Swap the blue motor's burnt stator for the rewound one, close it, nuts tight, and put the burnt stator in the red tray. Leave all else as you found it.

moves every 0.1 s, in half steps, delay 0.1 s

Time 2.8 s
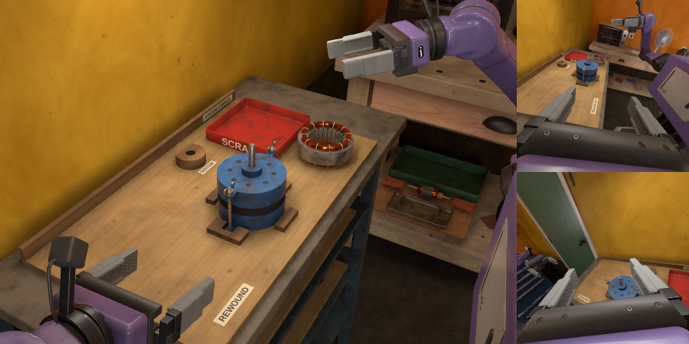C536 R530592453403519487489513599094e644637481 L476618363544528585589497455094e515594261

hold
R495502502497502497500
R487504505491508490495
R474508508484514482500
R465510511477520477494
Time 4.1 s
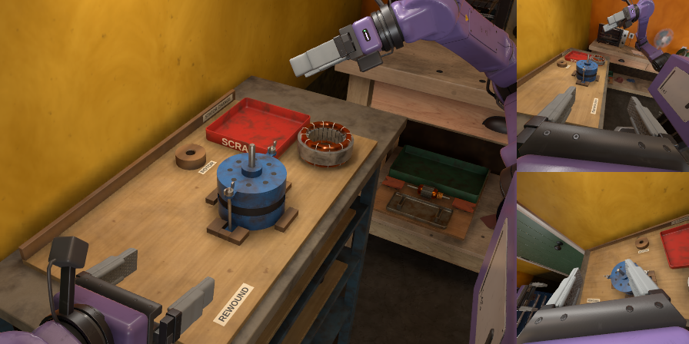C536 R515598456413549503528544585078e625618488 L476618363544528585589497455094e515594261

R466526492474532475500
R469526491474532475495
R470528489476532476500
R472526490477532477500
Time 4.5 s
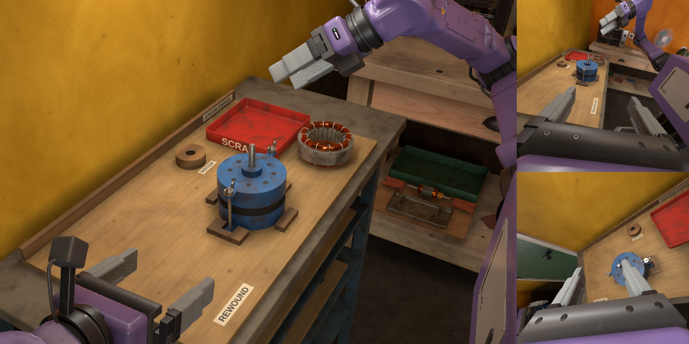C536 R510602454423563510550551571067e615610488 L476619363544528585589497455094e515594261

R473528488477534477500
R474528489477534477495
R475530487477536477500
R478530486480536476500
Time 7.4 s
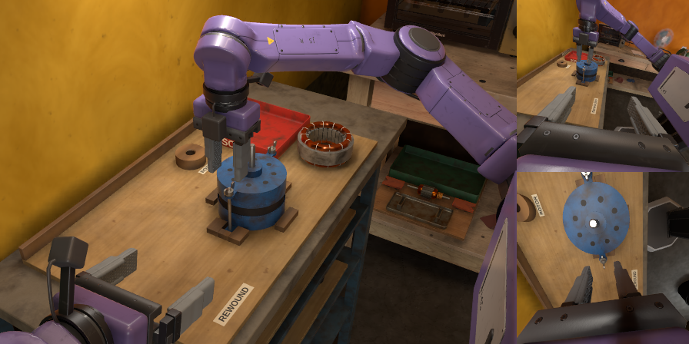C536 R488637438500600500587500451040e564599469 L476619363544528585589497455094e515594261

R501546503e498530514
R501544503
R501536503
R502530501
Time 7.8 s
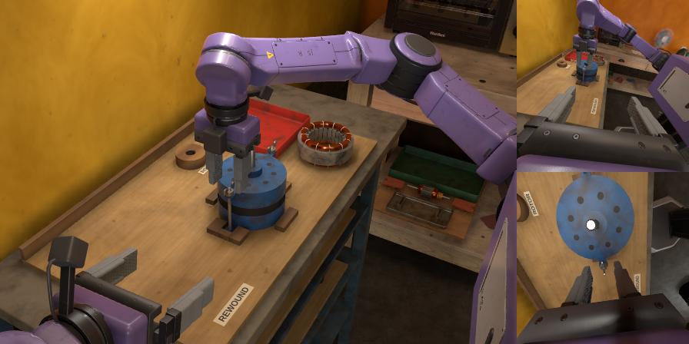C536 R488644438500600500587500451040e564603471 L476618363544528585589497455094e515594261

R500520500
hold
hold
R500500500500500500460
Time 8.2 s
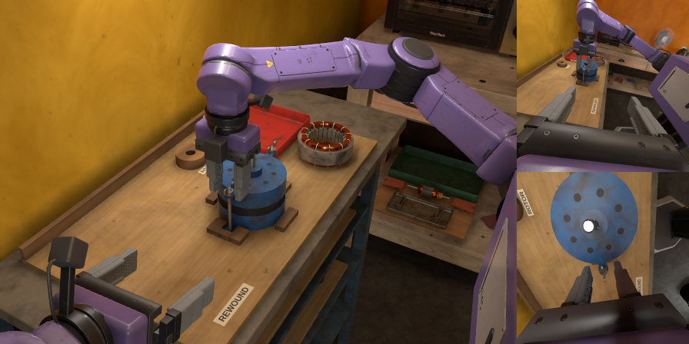C536 R488647438500600500587500451040e564605472 L476619363544528585589497455094e515594261

hold
hold
hold
R500500500500494500500
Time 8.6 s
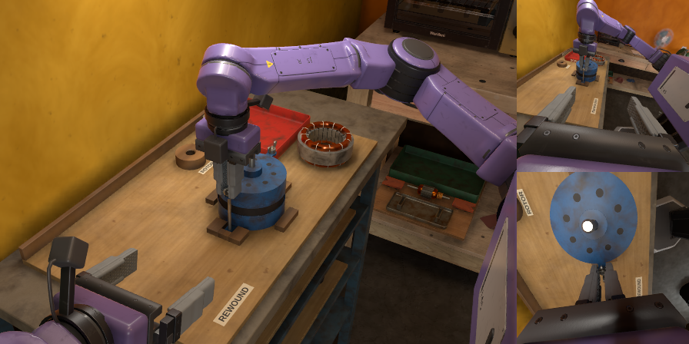C536 R488647438500600500587500451013e564605472 L476618363544528585589497455094e515594261

R500500500500456500500
R500500500500412500500
R500498500500376500500
R500498500500364500500
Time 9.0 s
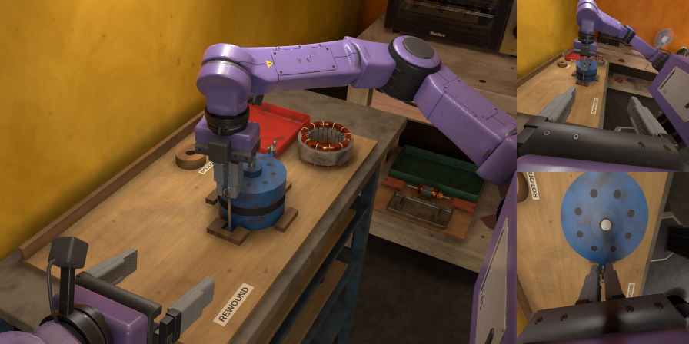C536 R488647438500600500598500479013e564604471 L476618363544528585589497455094e515594261

R500498500500360500500
R500498500500358500500
R500498500500358500500
R500498500499358502500
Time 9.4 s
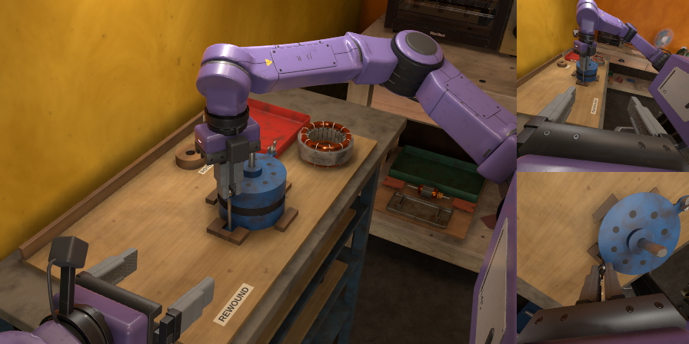C536 R489647438501600500583500556012e565602471 L476618363544528585589497455094e515594261

R500498500499358502500
R500498500500366500500
R500500500500406500500
R500500500500450500500
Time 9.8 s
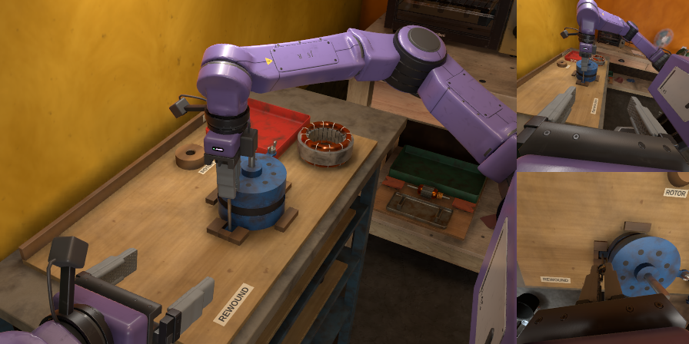C536 R489647438500600500518500598012e566599470 L476619363544528585589497455094e515594261

hold
hold
hold
hold
R500500500500500500522
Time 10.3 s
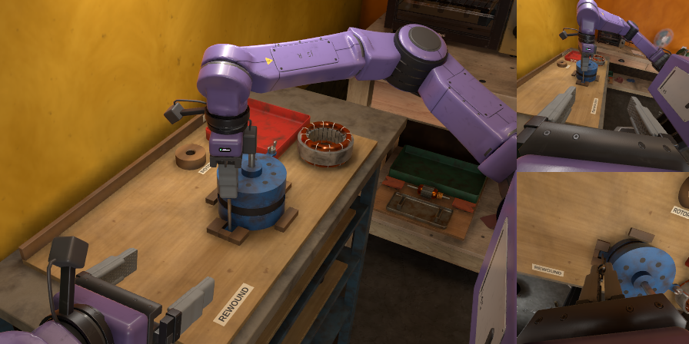C536 R489647438500600500505500600012e566599470 L476618363544528585589497455094e515594261

hold
hold
hold
R490500498
R475500493
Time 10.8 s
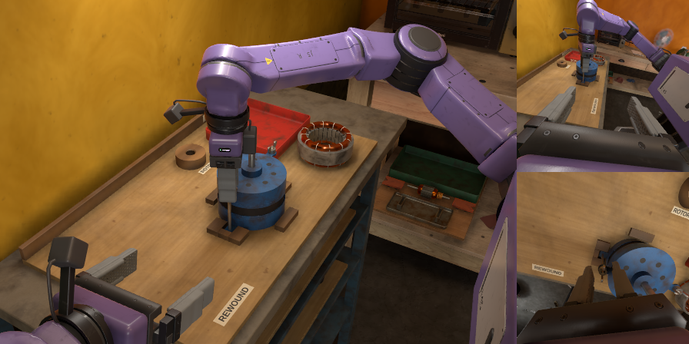C536 R488647438500600500504500600034e566599470 L476619363544528585589497455094e515594261

R464500487
R464500482
R475500473
R485498465
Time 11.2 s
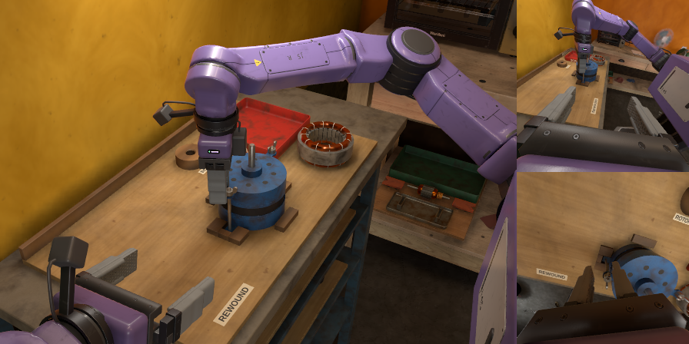C536 R484647437501600500504500600034e562599466 L476619363544528585589497455094e515594261

R498498460
R508498462
R522500470
R536498483
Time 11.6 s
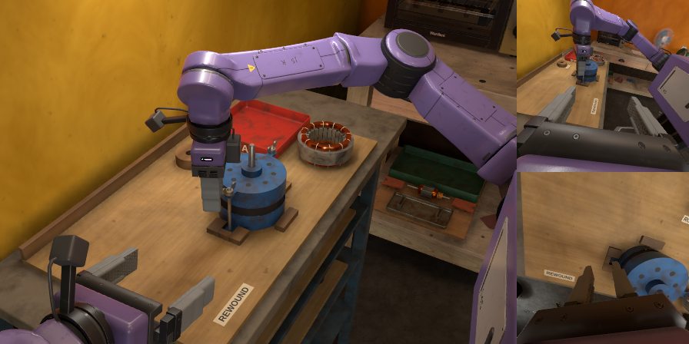C536 R482647431500600501505499600035e559599463 L476618363544528585589497455094e515594261

R546498494
R554498497
R552498501
R542498508
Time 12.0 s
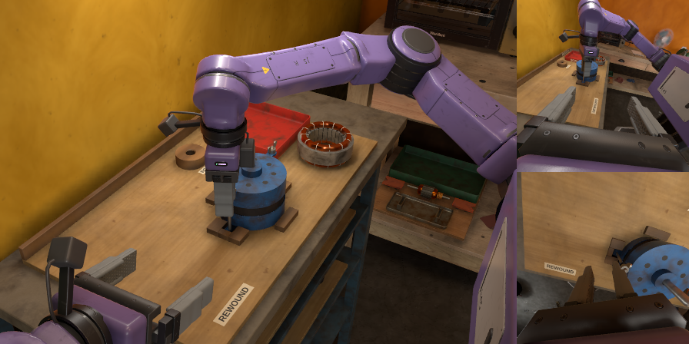C536 R489647429500600501504499600034e563598467 L476619363544528585589497455094e515594261

R526500520e524510524
R513500534
R504500541
R493500541500500500500
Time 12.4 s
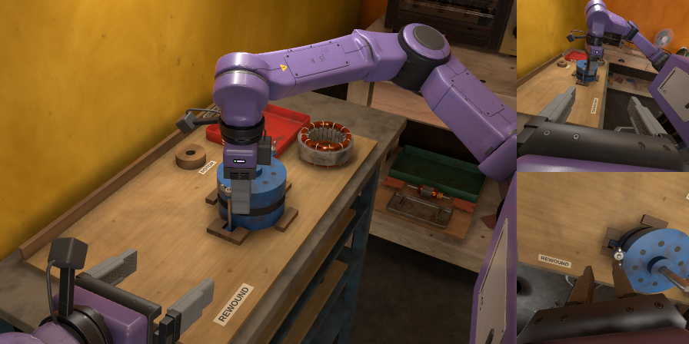C536 R494647431500600500504500600034e568599471 L476619362544528585589497455094e515594261

R480500531
R465500515
R452502505
R446502503
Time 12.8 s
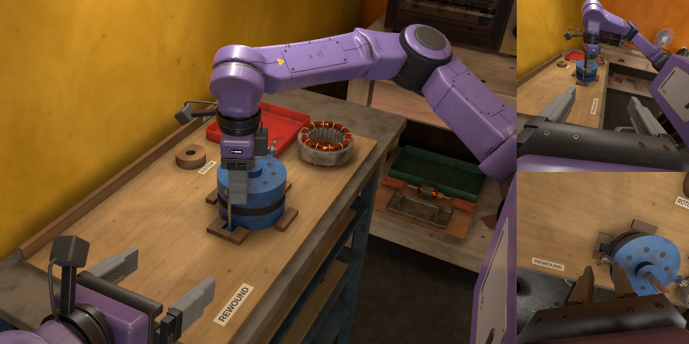C536 R492647437500600500504500600034e568600472 L476618363544528585589497455094e515594261

R450502500
R460500491
R474498480
R487498466
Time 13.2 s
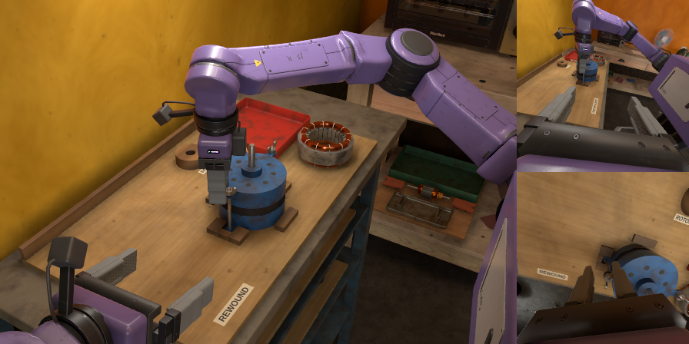C536 R484647436500600500504500600034e562600466 L476619363544528585589497455094e515594261

R498500460
R508500462
R522500470
R536498483
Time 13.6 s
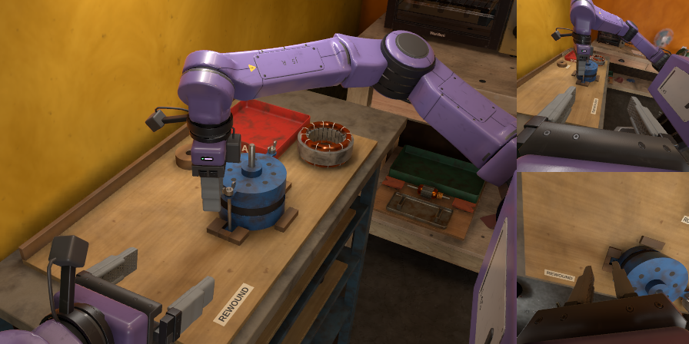C536 R482647431500600500504500600035e559599464 L476619363544528585589497455094e515594261

R546498494
R554498497
R552498501
R542498508
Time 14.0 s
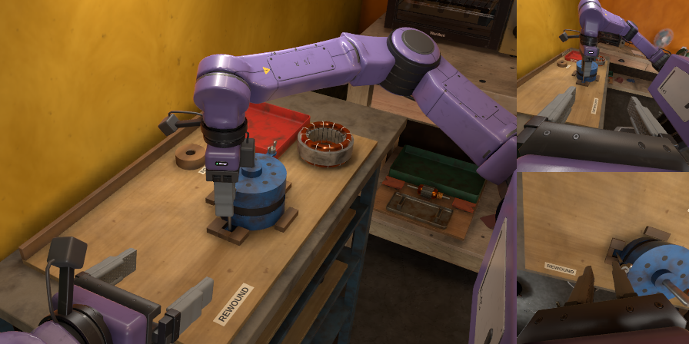C536 R489647429500600500504500600034e563599468 L476619363544528585589497455094e515594261

R528500521
R515500535
R502500540
R492500538
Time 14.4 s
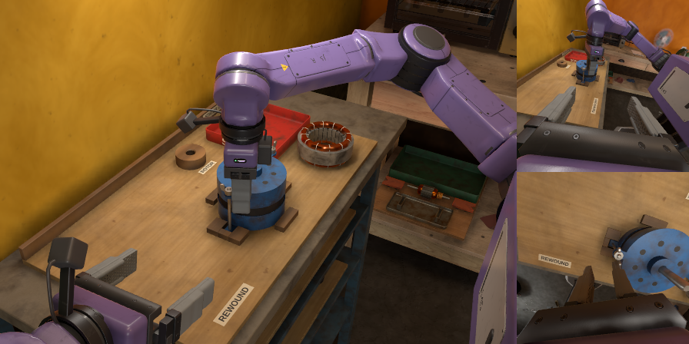C536 R494647431499600500504500600034e568599472 L476619363544528585589497455094e515594261

R479500528
R464500517
R453500508
R447500505
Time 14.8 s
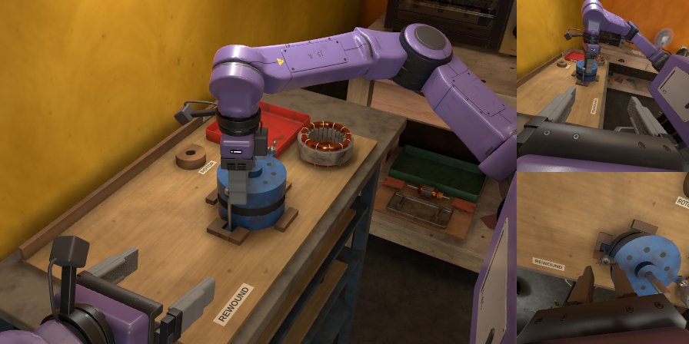C536 R492647436500600500504500600034e568599471 L476618363544528585589497455094e515594261

R450502500
R460502491
R475500478
R487498464
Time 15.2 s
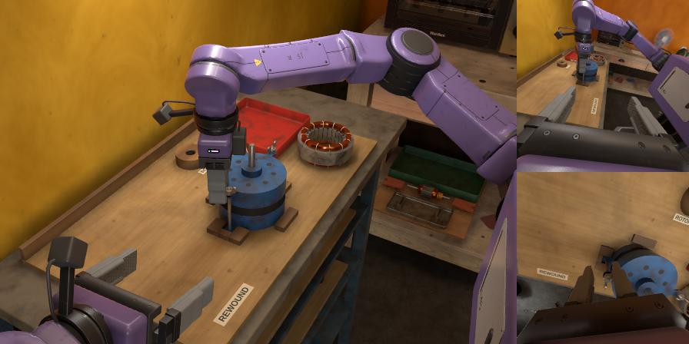C536 R484647437500600500504500600035e562599466 L476619363544528585589497455094e515594261

R496498459
R508498462
R522498470
R538498484
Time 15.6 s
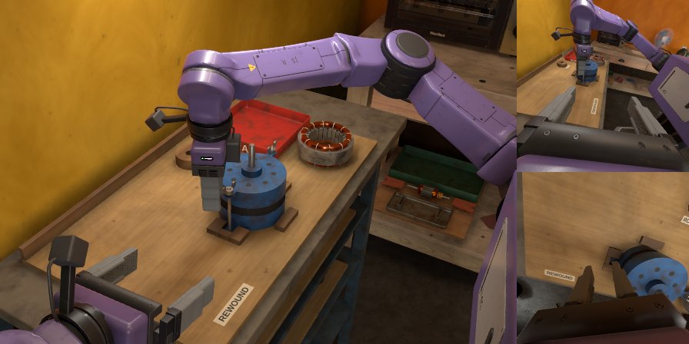C536 R482647431500600500504500600035e559599464 L476619363544528585589497455094e515594261

R547498492
R554498497
R550498500
R540498509
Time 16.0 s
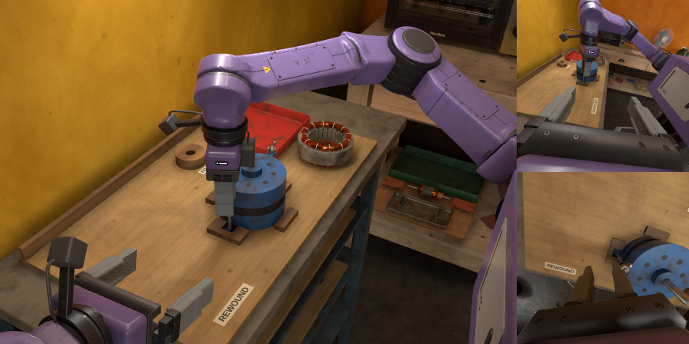C536 R489647429500600500504500600034e563599467 L476619363544528585589497455094e515594261

R525500522
R515502535
R504500541
R494500539
